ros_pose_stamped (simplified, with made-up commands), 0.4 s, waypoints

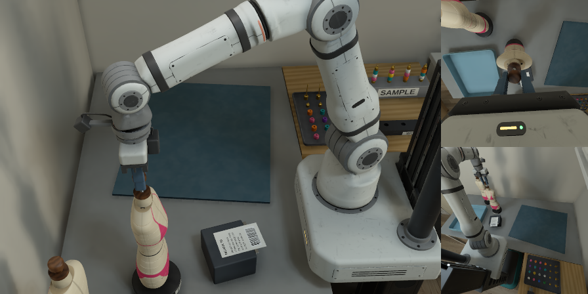R 538 163 384, 0 0 -100, 5 -100 0, 26. Base. Camera 404 871 1153, -2 -72 -70, -100 4 0
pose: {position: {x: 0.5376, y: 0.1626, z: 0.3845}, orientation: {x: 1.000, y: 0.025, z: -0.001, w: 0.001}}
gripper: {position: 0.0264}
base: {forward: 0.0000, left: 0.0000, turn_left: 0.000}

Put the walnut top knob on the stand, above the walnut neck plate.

pose: {position: {x: 0.5380, y: 0.1618, z: 0.3709}, orientation: {x: 1.000, y: 0.025, z: 0.000, w: 0.001}}
gripper: {position: 0.0153}
